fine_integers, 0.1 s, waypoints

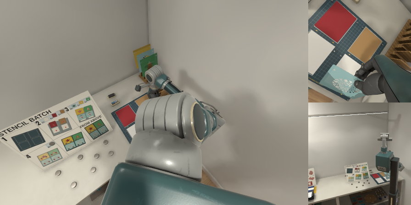R 143 -470 138, -49 40 -77, 59 -50 -63, 0, tips 15 42 124, 23 52 125, 6 54 125, -10 42 56, -22 42 51. Base. Head -77 57. Camera 65 -73 786, 13 -53 -84, -97 -23 0
14350,-47026,13751,-22632,-10494,3859,0,1454,4195,12419,2340,5235,12547,589,5374,12493,-965,4206,5590,-2190,4160,5073,0,0,0,-13372,9895

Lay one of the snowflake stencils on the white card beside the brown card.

14271,-46383,10683,-21525,-9974,4403,0,1581,5343,12007,2292,4751,12350,557,4989,12253,-984,4117,5682,-2105,4029,5191,-43,-19,4,-13430,9817
